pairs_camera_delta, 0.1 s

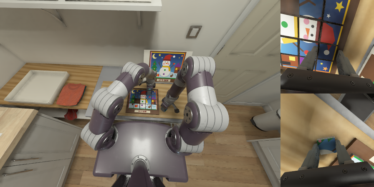R 207 121 789, 0 51 86, -76 56 -33, 44. L 78 -21 856, 0 51 86, 6 -86 51, 53. Base. Camera 771, 0 -51 -86

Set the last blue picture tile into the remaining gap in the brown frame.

R: position x=+0 y=-2 z=-4 grip=-8 | L: position x=+1 y=-1 z=-2 grip=+6 | base forward=+0 left=+0 turn_left=+0.0
